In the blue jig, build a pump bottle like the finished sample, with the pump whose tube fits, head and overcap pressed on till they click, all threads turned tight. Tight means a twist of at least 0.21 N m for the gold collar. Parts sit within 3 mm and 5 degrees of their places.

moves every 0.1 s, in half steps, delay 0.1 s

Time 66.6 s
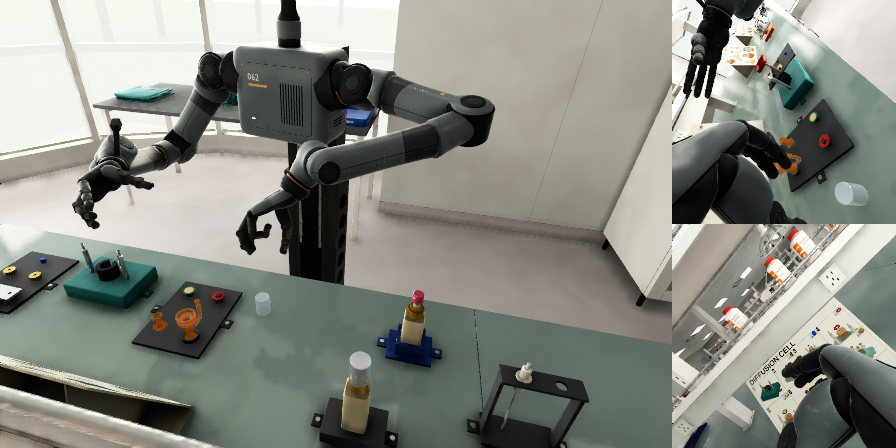C532 R394589418580513441440505420096t517487622i529606624m506607625r482607621e376612550 L463626421499592461600500496054t516488624i527418625m506418625r487460567e572563453

L485598507496508501500
L491584502496506501500
L496560498497504500500
L499532498e493512498
L502512499
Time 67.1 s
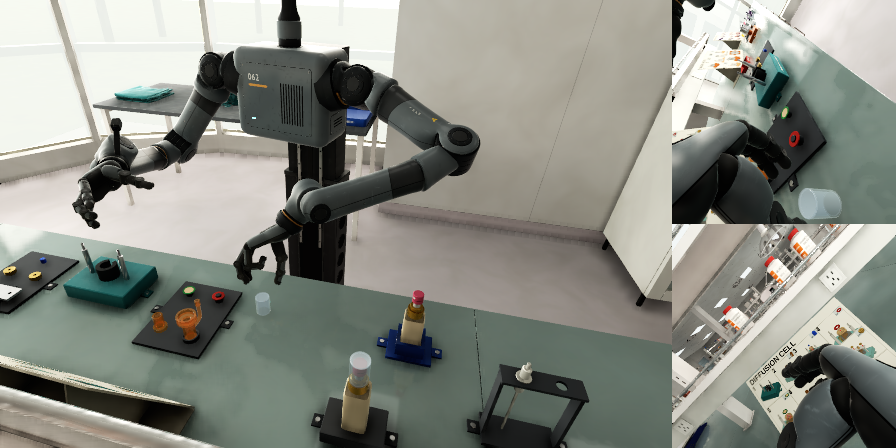C532 R394589418580513441440505420096t517487622i529606624m506607625r482607621e376613550 L460645422497591459600499492054t516488624i527418625m506418625r487460567e568575453

hold
hold
L499510493t500499500i500501500m500501500
L497524487500498500500t500497500
L496538485t501488499i500506499m500505499r500500498
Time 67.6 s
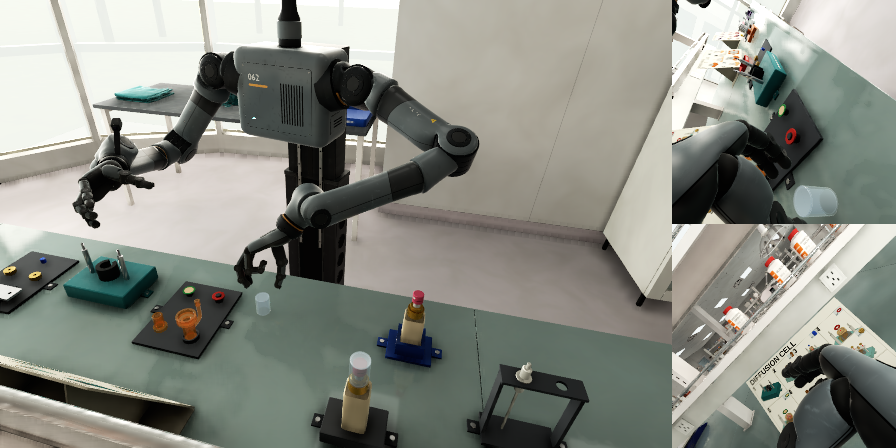C532 R394589419580513441440505420096t517487622i529606624m506607625r482607621e375613550 L460648420498591458600499492053t516487624i527418625m506418625r487460567e567577453

L497546487t500499500i500501500m500501500r500500501
L498540491501500502500t501490499i500505500m500506499r500500499
L501528494t500504500i500500501m500501500r500500501
L500514497
Li500499500
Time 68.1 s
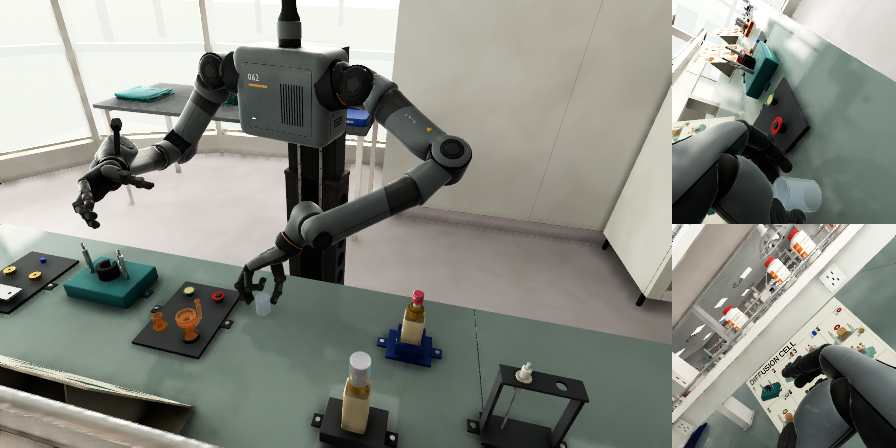C532 R394589418580513441440505420096t517487622i529606624m506607625r482607621e375613550 L460657418497591459600500492044t517483623i526422625m506422624r487460566e565582453

L500500500
hold
Lt500497501i500503500m500502501
Lt500495501i500505500m500504501
L501502502499498498500t500495500i500505500m500505500
Lt500495500i499506500m500505500
Lt500495500i499506500m500506500
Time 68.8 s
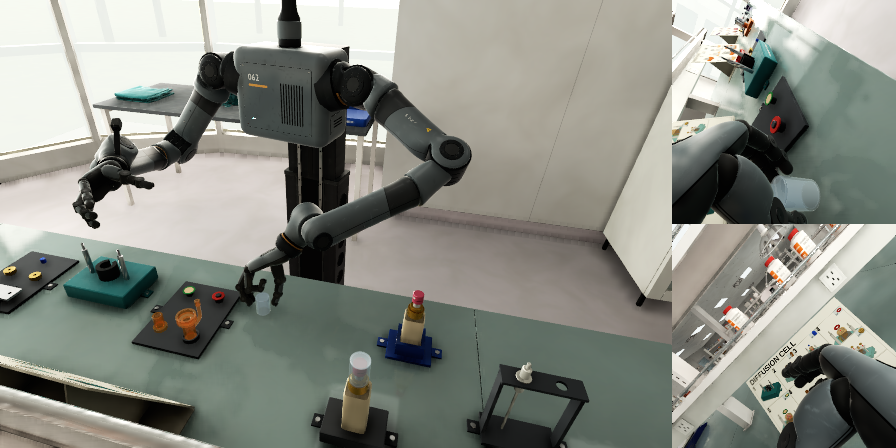C532 R394589418580513441440505420096t517487622i529606624m506607625r482607621e375613550 L460657418498591459600499493037t517480624i526427625m506426625r487460567e565582454

Lt500496500i499506500m500505500
Lt500495500i499506500m500505500
Lt500499500i500501500m500505500
Lm500505500
Lt501492498i500506498m500503498
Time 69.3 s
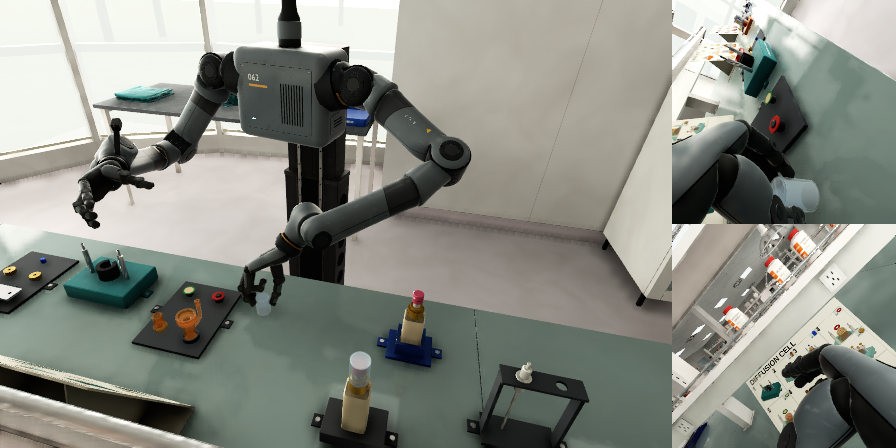C532 R394589418580513441440505420096t517487622i529606624m506607625r482607621e375613550 L460657418498591459600499493029t517478624i525432625m506433625r487460567e565582454

L500498500t502477494i499513497m500508496r500500498
L500482500t503465487i499518494m500514493r500500497
L504462499t504463485i498519493m500516493e509472493
L522448493502498499500i498520493r500500497
L542446485503492500500r500500497
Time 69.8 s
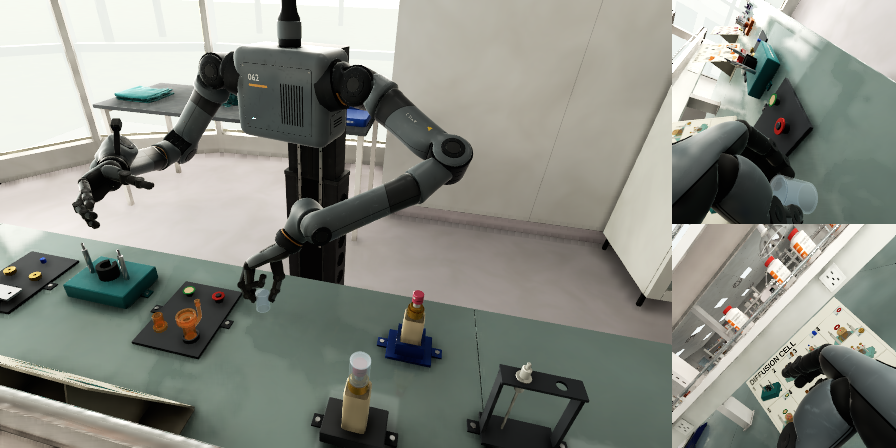C532 R394589418580513441440505420096t517487622i529606624m506607625r482607621e375613550 L461652418498591459600499493024t516474623i525433625m506434624r487460564e567577453

L565452480503488500500
L582458475503486500500t506465486r500500497
L589462471503486500500
L589462471503484500500
L589464471503484500500r500499498
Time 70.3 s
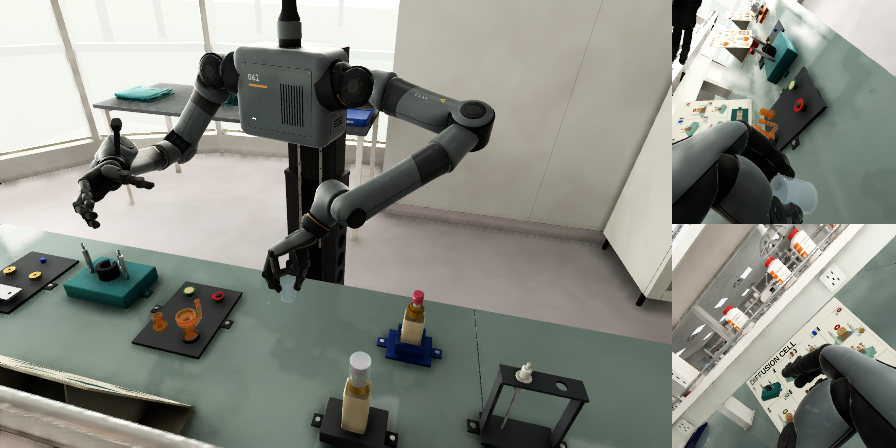C532 R394589418580513441440505420096t517487622i529606624m506607625r482607621e375613550 L481639412502592461600499505024t516474623i525433625m506434624r487459560e578555460

L585466472503486500500
L564474478502490499500
L539484485500492500500r500499498
L525492490
L524492492500496500500
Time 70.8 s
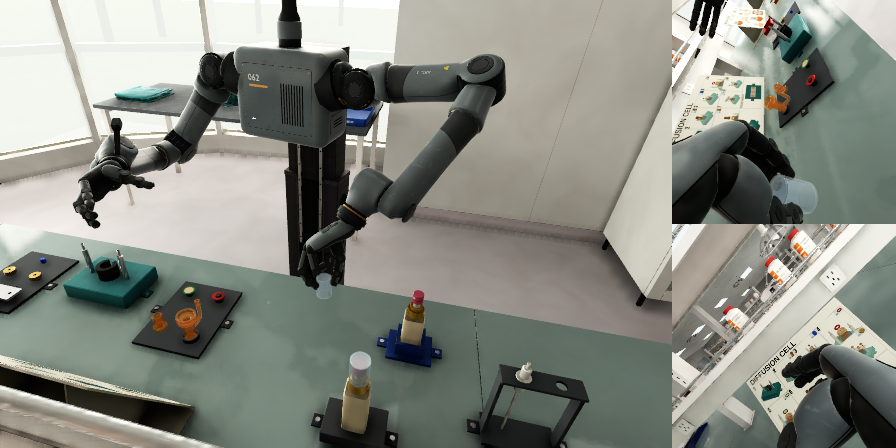C532 R394589419580513441440505420096t517487622i529606624m506607625r482607621e375613550 L498632406506593463599500515024t516474623i525433625m506434624r487458557e580538466

L524490492500496500500
L521488494501496502500
L518486494
L524490492500496500500
Re504502499 L528492491499494498500e499474511
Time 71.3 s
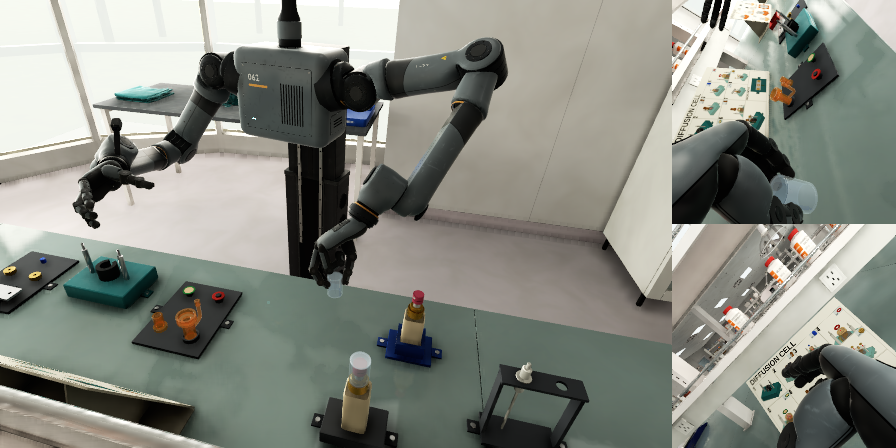C532 R394589419580513441440505420096t517487622i529606624m506607625r482607621e376612550 L503629404507593464598500518024t516474623i525433625m506434624r486458556e579530467

L529494492e502480516
L530484489500494500500e502480522
L528482491500494500500e503478520
L523490497500496500500
L525492496500496500500
